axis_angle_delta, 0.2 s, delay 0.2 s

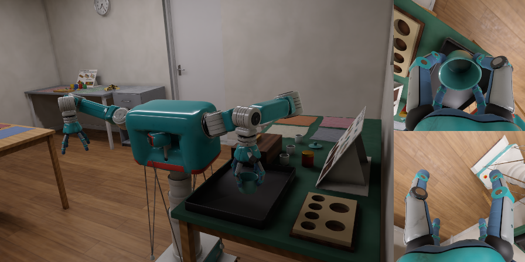R 308 -374 180, 0 0 -100, 0 100 0, 126, tips 0 -73 123, 72 0 123, 0 72 123, -72 0 123. L 338 510 177, 0 -1 -100, 97 -24 0, 66, tips 0 42 123, 40 0 123, 0 -37 123, -38 0 123. Base. Camera 1188 838 635, -82 -49 -29, -49 87 -8

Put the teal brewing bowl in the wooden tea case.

right position: -0.3 0.0 0.1; rotation: 0.12 -0.99 0.06 0.1; thumb: 0.0 0.0 0.0; index: 0.0 0.0 0.0; ring: 0.0 0.0 0.0
left position: -0.2 0.0 0.1; rotation: 0.06 -1.00 0.04 0.2; gripper: 5.1; thumb: 0.0 -2.2 -0.6; index: -3.1 0.2 -1.1; middle: 0.3 2.9 -1.1; ring: 2.9 0.2 -1.0
base: 0.2 -0.1 1.8
